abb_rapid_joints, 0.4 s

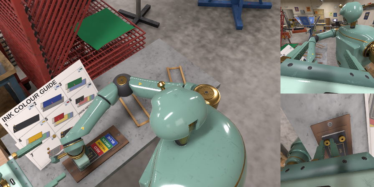R joints 97 -6 -105 76 -114 90 -11, 448 89 44, 0 0 -100, 91 -41 0, 17. L joints 74 60 -34 96 -50 106 -101, 387 228 439, -35 -93 -7, -90 36 -23, 110. Torso joints 311. Base. Camera 8 410 1201, 27 -53 -80, -89 -45 0
T_ROB_R: MoveAbsJ [96.6,-5.8,-104.9,75.8,-114.3,90.1,-10.7], vmax, fine, tool0;
T_ROB_R: g_MoveTo 16.8;
T_ROB_L: MoveAbsJ [73.5,60.3,-33.5,96.5,-50.4,105.6,-101.2], vmax, fine, tool0;
T_ROB_L: g_MoveTo 110.0;
Set_torso [310.7];
Set_base [0.0,0.0,0.0];

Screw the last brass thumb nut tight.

T_ROB_R: MoveAbsJ [93.0,-5.0,-100.1,75.5,-121.3,95.4,35.1], vmax, fine, tool0;
T_ROB_R: g_MoveTo 0.0;
T_ROB_L: MoveAbsJ [73.6,60.1,-33.6,96.3,-50.4,105.6,-101.1], vmax, fine, tool0;
Set_base [0.0,-0.1,0.0];
